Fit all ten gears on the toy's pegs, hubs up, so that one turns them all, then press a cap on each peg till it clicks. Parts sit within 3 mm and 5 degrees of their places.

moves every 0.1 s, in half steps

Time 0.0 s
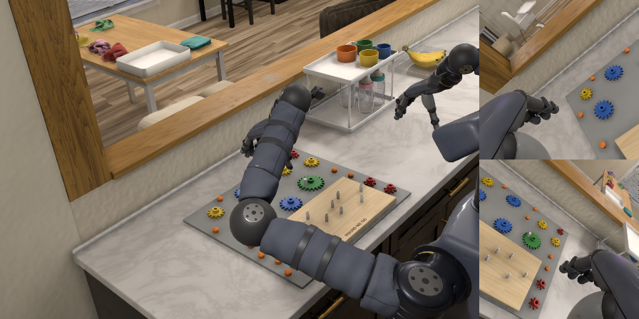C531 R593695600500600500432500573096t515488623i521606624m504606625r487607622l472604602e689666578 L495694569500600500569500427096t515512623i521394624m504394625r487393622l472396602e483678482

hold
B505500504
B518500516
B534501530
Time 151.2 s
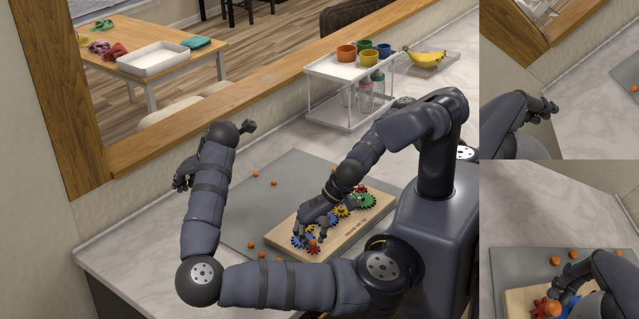C531 R518761566500600500400500493024t514526624i524565626m506565625r490542557l478541552e594704630 L453698541500600500572500430096t515512623i521394624m504394625r487393622l472396602e457686452

R500492500r500498507l501498506
R500480500i500502500m500502501
R496466499r500501503l500500502
R485456496r500500502l500500502
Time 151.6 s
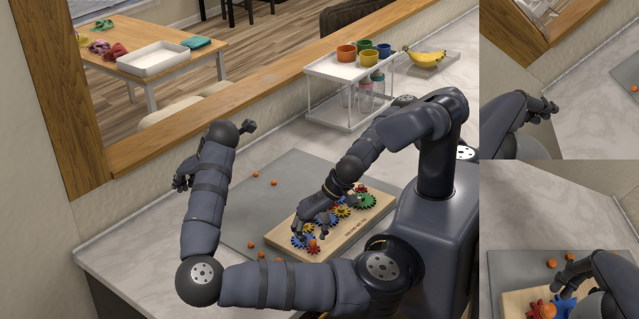C531 R518757566500600500400500493034t515522624i524571626m506571626r490541564l478539557e594702630 L453698541500600500572500430096t515512623i521394624m504394625r487393622l472396602e457686452

R465462495500508500500r500500502e460470491
R446478491500518500500
R434500491500526500500l501500501
R430520489500530500500
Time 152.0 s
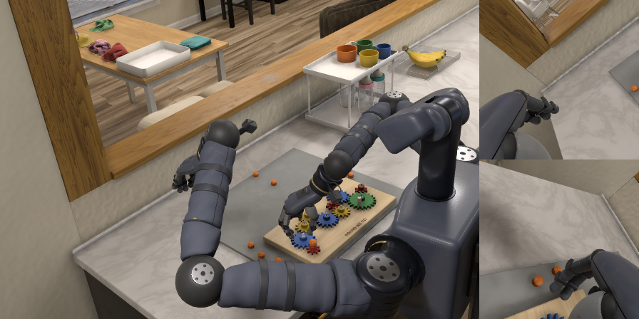C531 R508752564500600500400500504035t515522624i524571626m506571626r490541565l478539559e582698628 L453698541500600500572500430096t515512623i521394624m504394625r487393622l472396602e457686452

R438538490500532500500
R449548493500532502500
R461548495500524502500
R473540496500516502500
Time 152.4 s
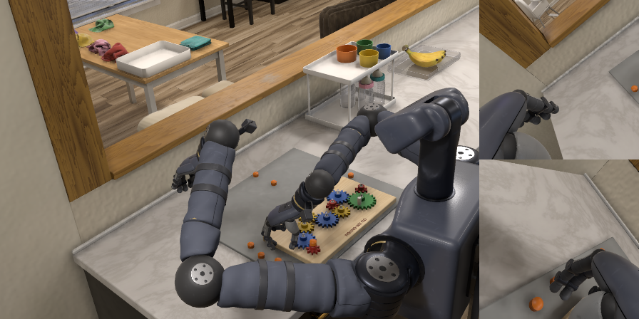C531 R496761562500600500403500526035t515522624i524571626m506571626r490541566l479539559e568704622 L453698541500600500572500430096t515512623i521394624m504394625r487393622l472396602e457686452

R484528498
R490518499
R496508499500500500500
hold
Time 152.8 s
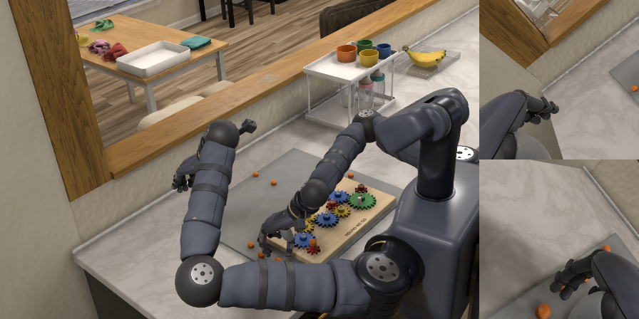C531 R494766562500600500404500529035t515522624i524571626m506571626r490541566l479539559e565707620 L453698541500600500572500430096t515512623i521394624m504394625r487393622l472396602e457686452

hold
R500508500t500505500i500494500m501494500
R500520500
R500526500t500505500i500494500m500494500
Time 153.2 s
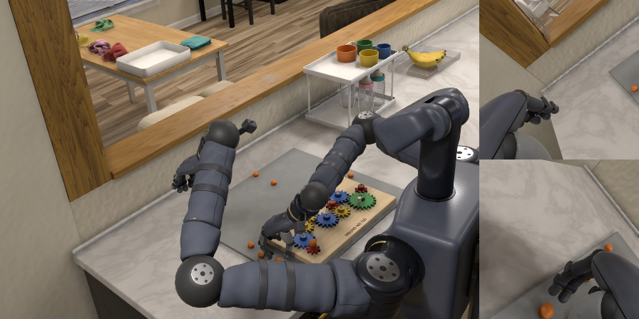C531 R493769562500600500404500529025t515526624i524566626m507566626r490541566l479539559e565708620 L453698541500600500572500430096t515512623i521394624m504394625r487393622l472396602e457686452

R500524500t500504500i500494500m500494500
R500518500t500504500i500494500m500494500
R500510500t500504500i500494500m500494500
R500504500t500504500i500494500m500494500
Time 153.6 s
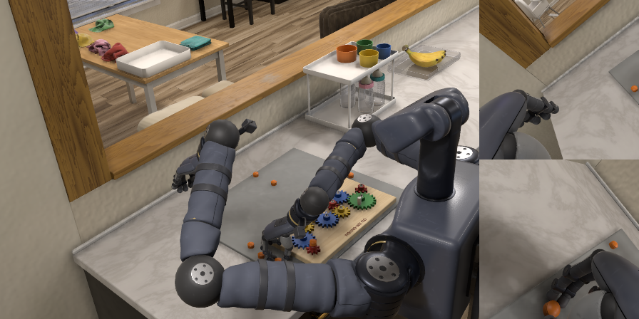C531 R493772562500600500404500529014t515530624i524559626m507559626r490541566l479539559e565710620 L453698541500600500572500430096t515512623i521394624m504394625r487393622l472396602e457686452

Rt500499500i500494500
Rt500502499i500498499m500498498
Rt501508498i499498499m499497498r500500499l500500499
Rt501514496i499497498m499496497r500500497l500500497
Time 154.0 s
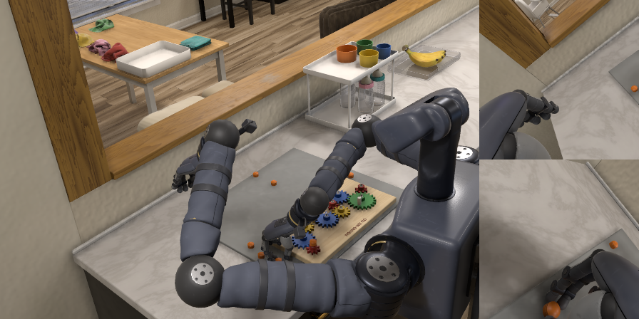C531 R493772562500600500404500529012t515530624i524557626m506557625r490541565l479539559e565711620 L453698541500600500572500430096t515512623i521394624m504394625r487393622l472396602e457686452

Rt501514496i499495498m500495498
Ri499494498m500494498r500500497l501501497
Rt501511497r500500497
Rl501501498
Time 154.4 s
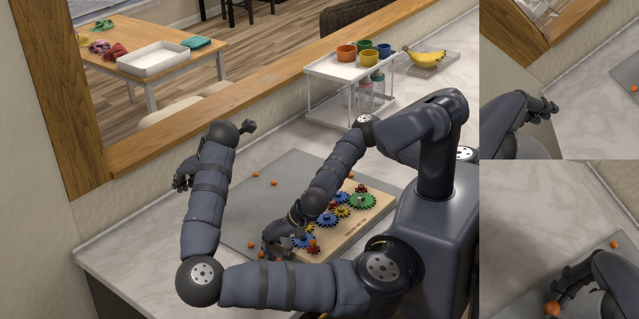C531 R493772562500600500404500529011t515531624i524557626m506557626r490541561l479540555e565711620 L453698541500600500572500430096t515512623i521394624m504394625r487393622l472396602e457686452

R502490500r500500497l500500498
R504476501
R516458512500504500500t501512497r500501497l500500498
R532446526500506500500
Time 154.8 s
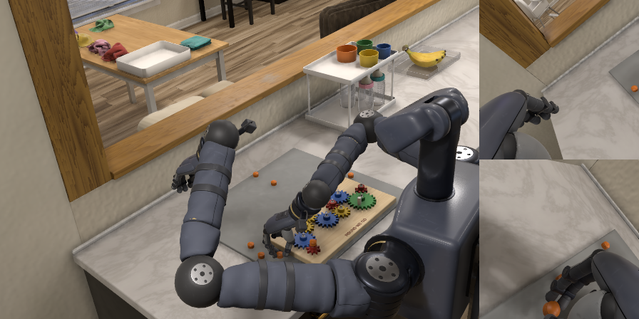C531 R496766564500600500405500531011t515531624i524557626m506557626r490541558l479540553e566708621 L453698541500600500572500430096t515512623i521394624m504394625r487393622l472396602e457686452

R552446541500510500500
R564452554500512500500r500501498l500501499
R563462552500510500500
R552472543500508498500
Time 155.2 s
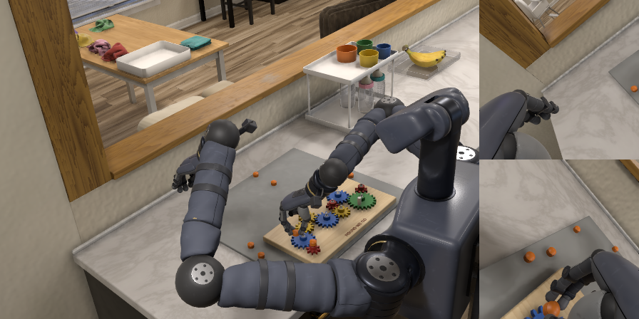C531 R508756574499600500407499537011t515531624i524557626m506557626r490542556l478541551e581702627 L453698541500600500572500430096t515512623i521394624m504394625r487393622l472396602e457686452

R534482530
R521490517
R509494507
R502498502
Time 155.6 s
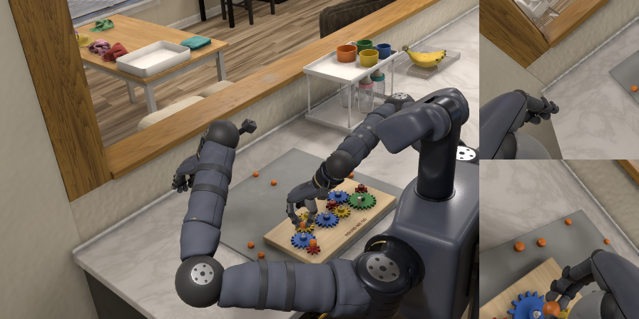C531 R512754577500600500408500539011t515531624i524557626m506557626r490542556l478541551e589700629 L453698541500600500572500430096t515512623i521394624m504394625r487393622l472396602e457686452

hold
hold
hold
R500510498
R500518498
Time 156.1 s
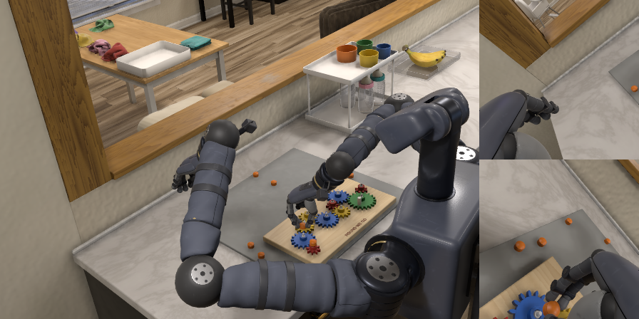C531 R512755577500600500408500539011t515531624i524557626m506557626r490542556l478541551e588701629 L453698541500600500572500430096t515512623i521394624m504394625r487393622l472396602e457686452

R502524498
R502524498
R500520498
R500514498
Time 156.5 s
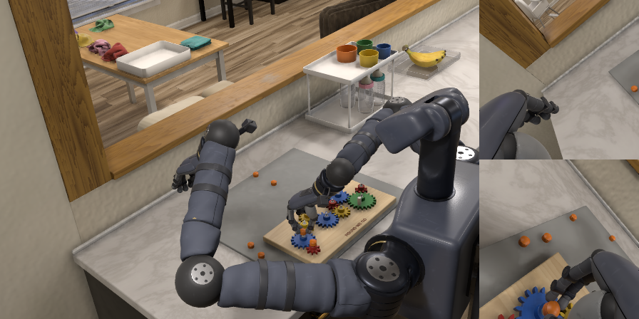C531 R512760577500600500408500539011t515531624i524557626m506557626r490542556l478541551e588703629 L453698541500600500572500430096t515512623i521394624m504394625r487393622l472396602e457686452

R500510500
R500508500
hold
R500502500
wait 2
Rt500506499i499497499m500497499
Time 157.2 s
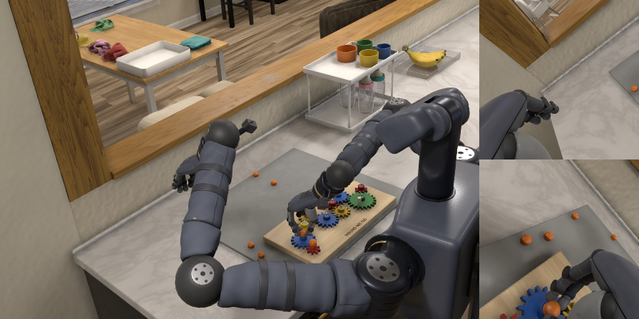C531 R512761577500600500408500539011t515531624i524557626m506557626r490542556l478541551e588704629 L453698541500600500572500430096t515512623i521394624m504394625r487393622l472396602e457686452

R500500500t501500500i500499500m500499500
Rt500499500i500502500m500502500
Rt500498500i500503500m500503500
Rt500497500i500504500m500504500
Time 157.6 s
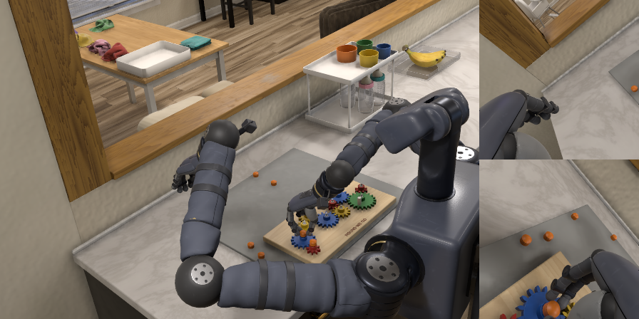C531 R512761577500600500408500539015t515529625i524559626m506559626r490542556l478541551e588704629 L453698541500600500572500430096t515512623i521394624m504394625r487393622l472396602e457686452

Rt500492500i500510500m500510500r500499502l500499502
Rt500492500i500511500m500512500r500497503l500499504
R500498500t500496500r500499506l500499503
R500490500r500499504l501499505
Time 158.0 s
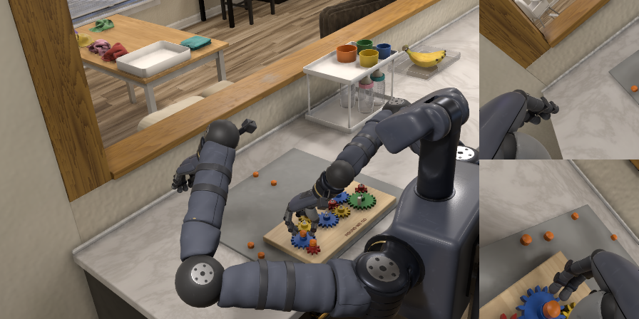C531 R512761577500600500408500539034t515521625i524570626m506571626r490540560l478540554e588704629 L453698541500600500572500430096t515512623i521394624m504394625r487393622l472396602e457686452

R500478500r500500503
R492464497r500500502l501499504e494474499 Le500498500
R479456495r500500502l500500502e479468493
R454462488500498500500r500500502
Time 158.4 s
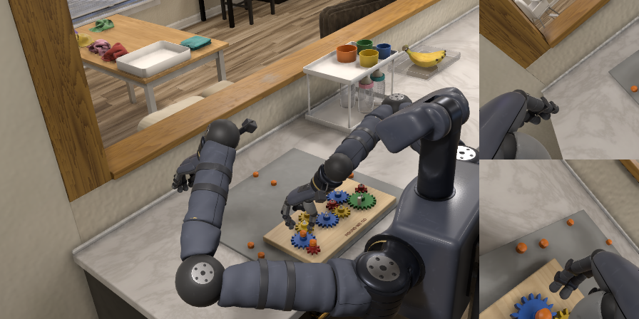C531 R510754577500600500408500539035t515522625i524571626m506572626r490540563l479539559e586700629 L453698541500600500572500430096t515512623i521394624m504394625r487393622l472396602e457686452

R433478483500496500500r500500502
R418498479500496500500m500499500r500500502
R416518477500496502500
R425538480500496502500
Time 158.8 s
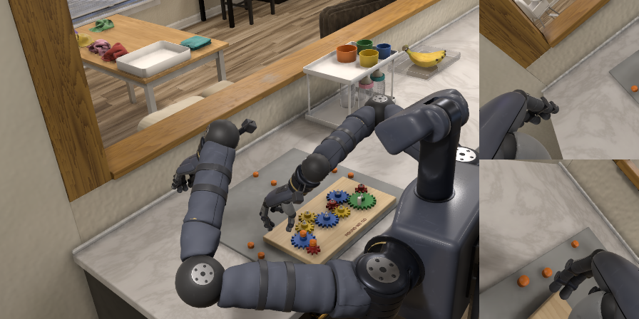C531 R494753572500600500407500536035t515522625i524571626m506571626r490540566l478539559e572699624 L453698541500600500572500430096t515512623i521394624m504394625r487393622l472396602e457686453

R439550484500496502500
R456550490
R469544494500498500500
R479530497
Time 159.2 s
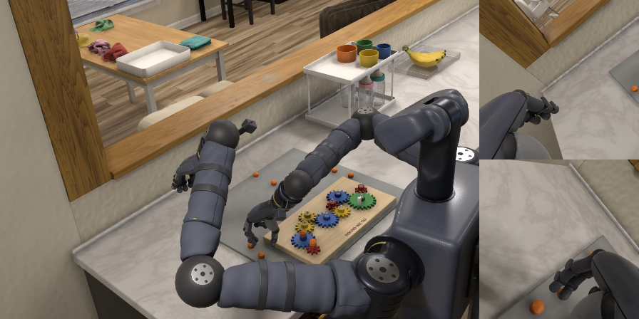C531 R484763570500600500406500534035t515522625i524572626m506571626r490540566l478539559e563705620 L453698541500600500572500430096t515512623i521394624m504394625r487393622l472396602e457686453

R489520495
hold
R500502500
hold
hold
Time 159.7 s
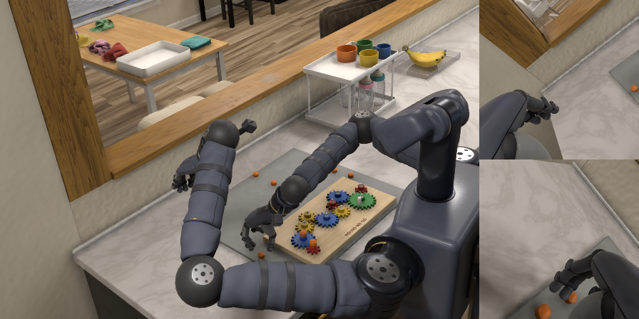C531 R482766569500600500406500534035t515522625i524572626m506571626r490540566l478539559e562706619 L453698541500600500572500430096t515512623i521394624m504394625r487393622l472396602e457686453

R500510500t500506500i499493500m500494500
R500520500
R500526500t500506500i500493500m500493500
R500524500t500505499i500493499m500493499
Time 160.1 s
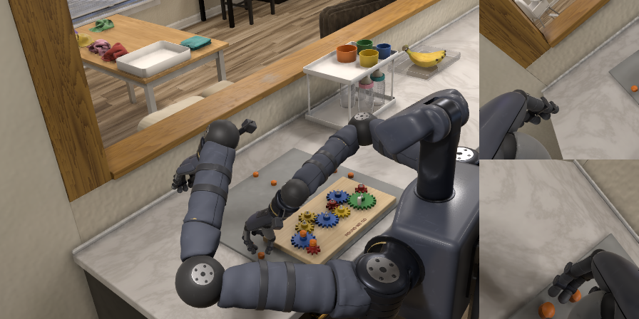C531 R482769569500600500406500534023t515528625i524565626m506565626r490540566l478539559e562708619 L453698541500600500572500430096t515512623i521394624m504394625r487393622l472396602e457686453

R500518498t500505500i500494500m500493500
R500512498t500504500i500494500m500494500
Rt500501500i500495500m500494500
Rt500502499i500498499m500498499
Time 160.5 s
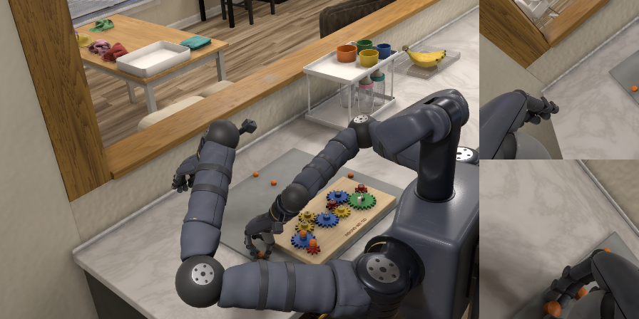C531 R482772569500600500406500534013t515530625i524558626m506558626r490540566l478539559e561710618 L453698541500600500572500430096t515512623i521394624m504394625r487393622l472396602e457686453

Rt501508498i499498499m500497498r500501499l501500499
Rt501513496i499497498m500496497r500500497l501500497
Ri499496498
Rt501512497i499494498m499494497r500500497l501500497
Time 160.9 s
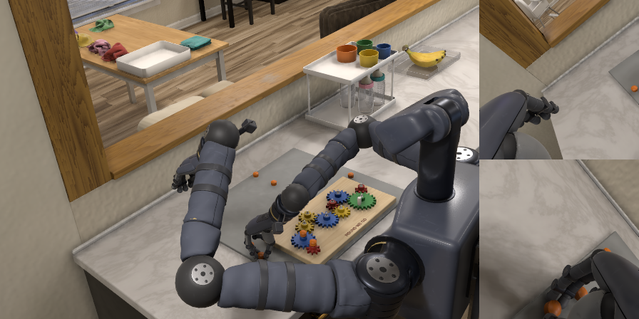C531 R482772569500600500406500534011t516532624i524559625m507558626r490540563l479539557e561710618 L453698541500600500572500430096t515512623i521394624m504394625r487393622l472396602e457686453

Rm499493497r500500497
Rr500500497l500500498
R502498502r500500497l500500498
R502488502
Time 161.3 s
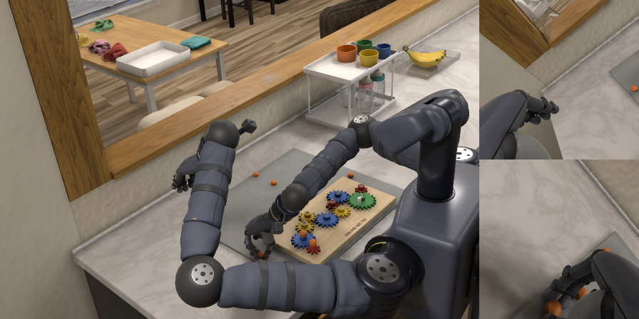C531 R482772569500600500406500534011t516532624i524558625m506558625r491540560l479539554e562710618 L453698541500600500572500430096t515512623i521394624m504394625r487393622l472396602e457686453

R504474503m500494498r500501497l500501498
R522460513500504500500
R542452527500506500500
R564454544500510500500r499501499l500501499
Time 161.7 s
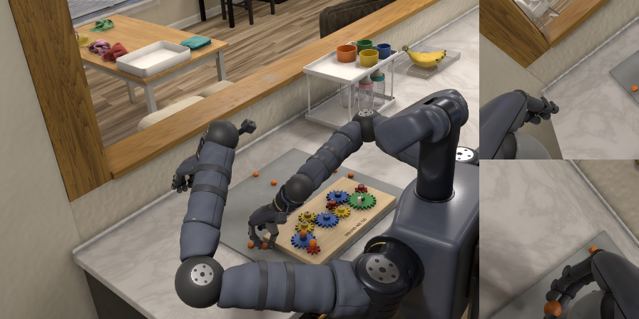C531 R486764572500600500407500536011t516532624i524558625m506558626r491541557l479540552e566706621 L453698541500600500572500430096t515512623i521394624m504394625r487393622l472396602e457686453

R582462556500514500500
R591468560500514500500
R589474559500514500500t500512496r500501499l500501499
R575478550500510498500
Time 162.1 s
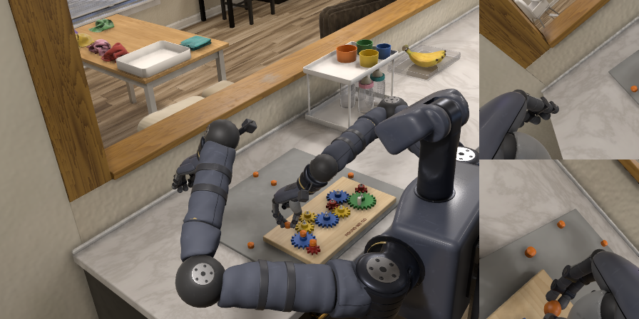C531 R504757584499600500411499545011t515532624i524558625m506558626r490542557l478541551e586702629 L453698541500600500572500430096t515512623i521394624m504394625r487393622l472396602e457687453

R560482540500506498500
R540488527
R524494517500502500500
hold
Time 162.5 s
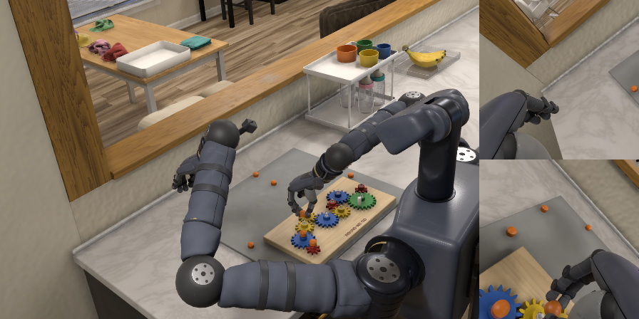C531 R514754591499600500412499548011t515532624i524558625m506558626r490542556l478542551e599701631 L453698541500600500572500430096t515512623i521394624m504394625r487393622l472396602e457687452

R502498502
hold
R500500500
hold
hold
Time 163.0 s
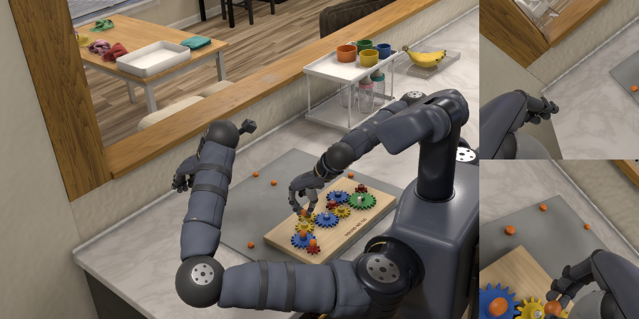C531 R514754591500600500412500548011t515532624i524558625m506558626r490542556l478542551e599701631 L453698541500600500572500430096t515512623i521394624m504394625r487393622l472396602e457686453

R500510500
R500518498
R502524498
R502524498
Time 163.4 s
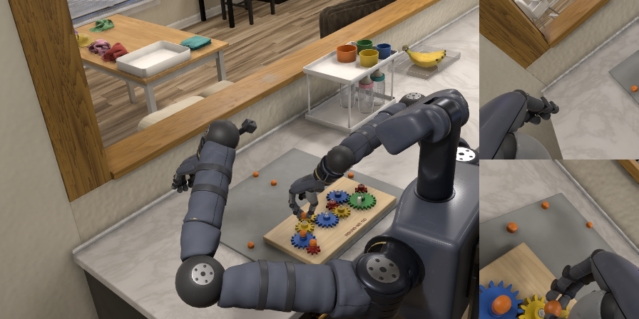C531 R514758591500600500412500548011t515532624i524558625m506558626r490542556l478542551e599702631 L453698541500600500572500430096t515512623i521394624m504394625r487393622l472396602e457686453

R500520498
R500514500
R500510500
R500508500
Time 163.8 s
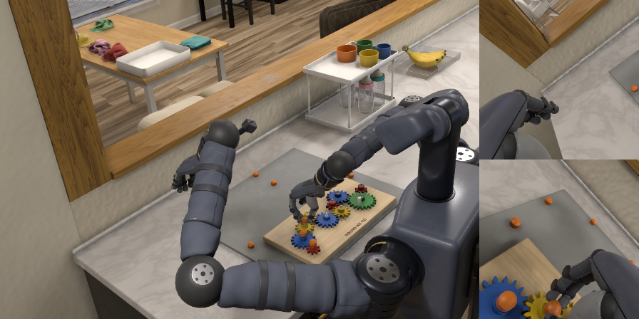C531 R514761591500600500412500548011t515532624i524558625m506558626r490542556l478542551e599704631 L453698541500600500572500430096t515512623i521394624m504394625r487393622l472396602e457686453

R500506500
hold
hold
R500500500t500505499i499497499m500497499
R500498500t500499500i500499500m500499500
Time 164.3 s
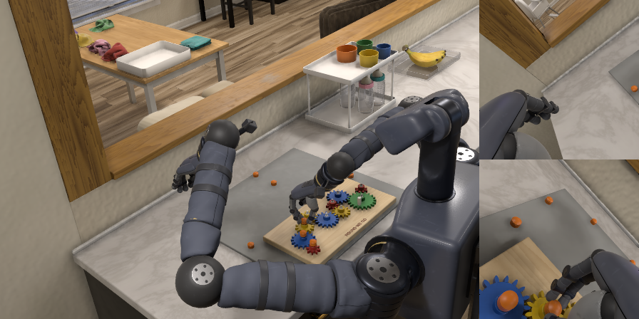C531 R514761591500600500412500548011t515532624i524558625m506558626r490542556l478542551e599705631 L453698541500600500572500430096t515512623i521394624m504394625r487393622l472396602e457686453

Rt500499500i500502500m500501500
Rt500498500i500503500m500503500
Rt500497500i500504500m500504500
Rt500492500i500509500m500511499r500499502l500499501
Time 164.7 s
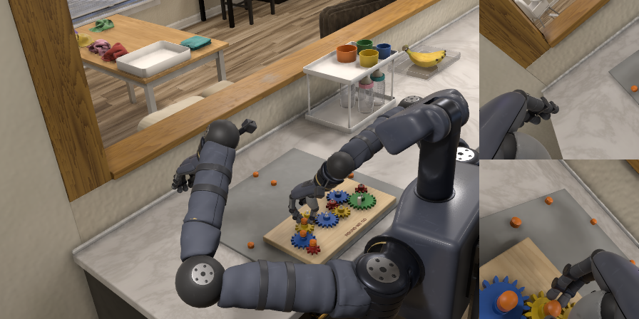C531 R514761591500600500412500548017t515529624i524561625m506561626r490542556l478542551e599704631 L453698541500600500572500430096t515512623i521394624m504394625r487393622l472396602e457686453

Ri500510500m500511499r500497503l501498505
R500498500r500499506l500499503
R500488500m500503500r500500504l501499505
R498478500r500500503l500499504
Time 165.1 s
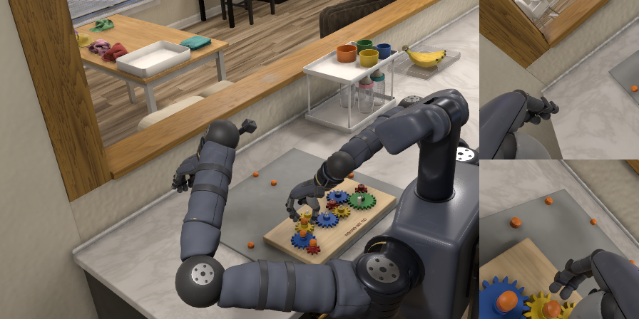C531 R514760591500600500412500548034t515522624i524571625m506572625r490540561l478540555e599704631 L453698541500600500572500430096t515512623i521394624m504394625r487393622l472396602e457686453

R490468497r500500502
R475466493r500500502l500500502e471476496
R448482487500494500500r500500502
R425506482500490500500r500500502l501500501
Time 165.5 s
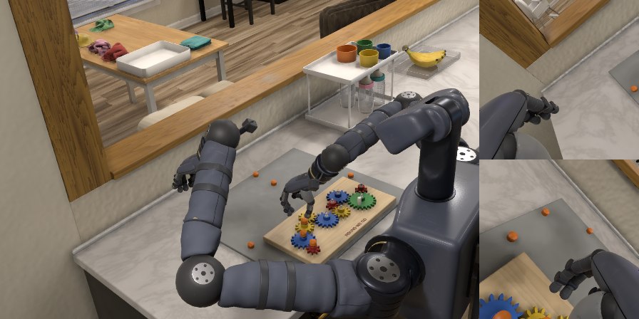C531 R509755589499600500412499547035t515522624i524571625m506572625r490540564l478540559e593700630 L454698541500600500572500430096t515512623i521394624m504394625r487393622l472396602e457686453

R408524478500488500500r500500502
R402532475500486500500
R406534476500486500500
R414532477500488500500
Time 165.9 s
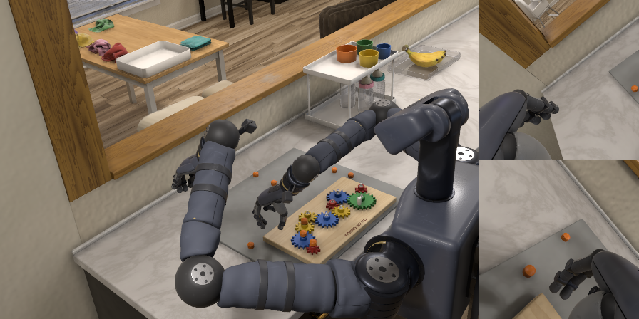C531 R489761585501600500408501538035t515522624i524571625m506572625r490540566l479539559e575704625 L453698541500600500572500430096t515512623i521394624m504394625r487393622l472396602e457686453

R429526481500492502500
R444520485500494502500
R463514493
R479508497
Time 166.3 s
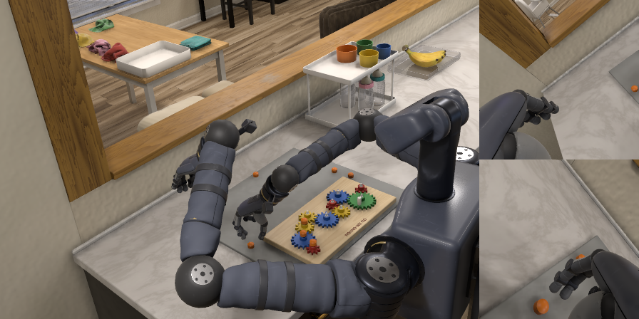C531 R476765581501600500406500534035t515522624i524571625m506572625r490540566l479539559e565706621 L453698541500600500572500430096t515512623i521394624m504394625r487393622l472396602e457686453

R492504497
R498500498
hold
hold
R500510500t500505500i500495500m500495500
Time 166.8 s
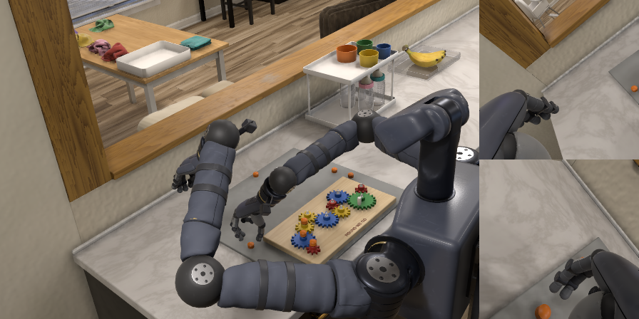C531 R475766581500600500406500534035t515522624i524571625m506572625r490540566l479539559e564707620 L453698541500600500572500430096t515512623i521394624m504394625r487393622l472396602e457686452

R500520500
R502526500i500495500m500495500
R500524500t500504500i500495500m500495500
R500518500t500504500i500495500m500495500
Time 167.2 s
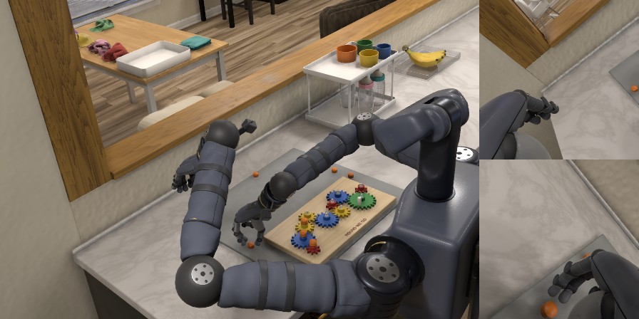C531 R475771581500600500406500534023t515527624i524565626m506565625r490540566l479539559e564709620 L453698541500600500572500430096t515512623i521394624m504394625r487393622l472396602e457686452

R500510500t500504500i500494500m500495500
Rt500504500i500494500m500495500
Rt500504500i500494500m500495500
Rt500499500i500498500m500495500
